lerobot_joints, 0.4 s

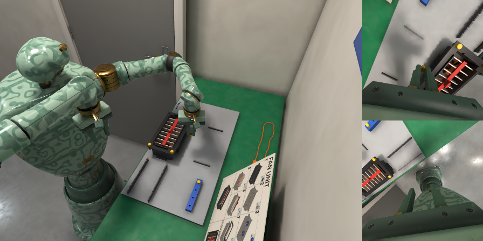R joints 132 9 -86 108 -91 107 -111, 312 30 293, 0 1 -100, -4 -100 -1, 40. L joints 101 68 -88 108 -126 113 -49, 463 361 135, 1 0 -100, -78 -63 -1, 12. Torso joints 294. Camera 887 -198 918, -46 53 -71, 76 65 -1
{"right_j1.pos": 131.6, "right_j2.pos": 8.7, "right_j3.pos": -85.6, "right_j4.pos": 108.3, "right_j5.pos": -90.7, "right_j6.pos": 106.5, "right_j7.pos": -110.9, "right_grip.pos": 36, "left_j1.pos": 100.6, "left_j2.pos": 68.3, "left_j3.pos": -88.1, "left_j4.pos": 107.6, "left_j5.pos": -125.9, "left_j6.pos": 113.0, "left_j7.pos": -48.7, "left_grip.pos": 11, "t1.pos": 294.2}

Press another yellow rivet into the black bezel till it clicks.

{"right_j1.pos": 131.6, "right_j2.pos": 8.7, "right_j3.pos": -85.6, "right_j4.pos": 108.3, "right_j5.pos": -90.7, "right_j6.pos": 106.6, "right_j7.pos": -110.9, "right_grip.pos": 36, "left_j1.pos": 100.8, "left_j2.pos": 85.3, "left_j3.pos": -88.4, "left_j4.pos": 114.4, "left_j5.pos": -125.8, "left_j6.pos": 113.6, "left_j7.pos": -59.4, "left_grip.pos": 0, "t1.pos": 294.2}
